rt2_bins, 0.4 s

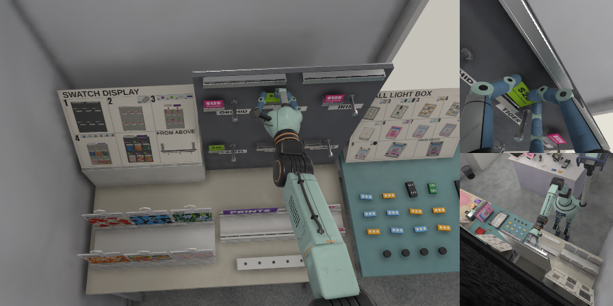R 767 45 569, 98 1 -19, 9 -90 42, 36, tips 0 -37 147, -6 -3 134, -29 18 147. Base. Camera 207 200 1425, 41 -2 -91, -5 -100 0

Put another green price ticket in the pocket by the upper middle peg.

0 127 128 124 133 126 127 218 128 128 128 128 128 128 128 128 128 128 128 128
